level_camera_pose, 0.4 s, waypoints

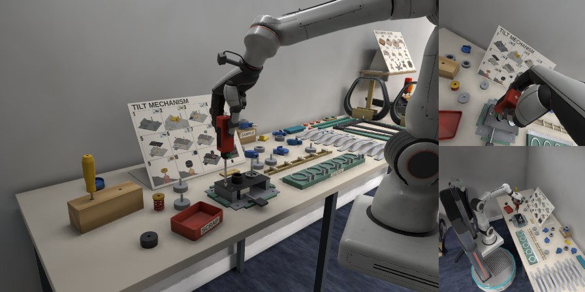R 22 241 914, -2 100 -4, -49 2 87, 35, tips 23 36 176, 34 93 179, 9 93 178, -14 60 79, -31 59 72. Base. Camera 476, 0 31 95, 100 -1 0
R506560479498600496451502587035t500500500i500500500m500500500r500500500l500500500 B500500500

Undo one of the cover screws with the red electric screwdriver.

R506559479498600497451502587020t503538488i497478493m499483493l501500501
